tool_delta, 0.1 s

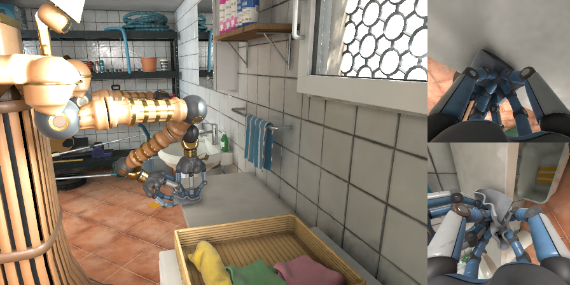R -168 594 1304, 77 60 21, -60 57 57, 34, tips 0 -30 174, 26 0 173, 0 24 172, -27 0 173. L -108 579 1315, 0 100 0, 100 0 9, 21, tips 0 20 179, 21 0 179, 0 -21 179, -21 0 179. Base. Camera 611, 0 25 97, 100 1 0

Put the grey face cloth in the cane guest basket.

R500501500500500500508t500497503i506500504m500507504r496500503 L498496501500500500504t500500500i501499500m500496502r498500500 B500500500
